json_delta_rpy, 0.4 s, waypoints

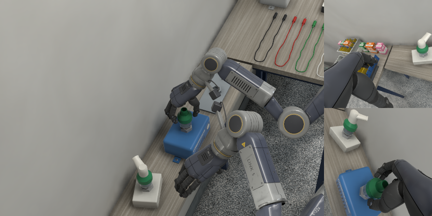R 630 -36 135, 0 -1 -100, 85 52 0, 52, tips 15 13 125, 24 80 125, 6 80 125, -10 41 61, -21 39 56. L 481 271 275, 7 -4 -100, -77 -63 -3, 96, tips 15 12 123, 21 -106 124, 4 -106 125, -13 -107 122, -28 -104 102. Base. Camera 185 1020 1497, 29 -59 -75, -94 -33 -11

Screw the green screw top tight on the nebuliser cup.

{"right": {"position": {"x": 0.2, "y": 0.3, "z": 0.9}, "rotation": {"roll": 0.3, "pitch": -0.1, "yaw": 47.6}, "thumb": {"thumb_x": 0.0, "thumb_y": -0.2, "thumb_z": 0.0}, "index": {"index_x": 0.0, "index_y": -0.4, "index_z": 0.0}, "ring": {"ring_x": 0.0, "ring_y": -0.7, "ring_z": 4.5}, "little": {"little_x": 0.0, "little_y": 0.0, "little_z": 2.7}}, "left": {"position": {"x": -0.2, "y": 0.0, "z": 0.0}, "rotation": {"roll": 0.1, "pitch": -0.1, "yaw": 0.0}}}
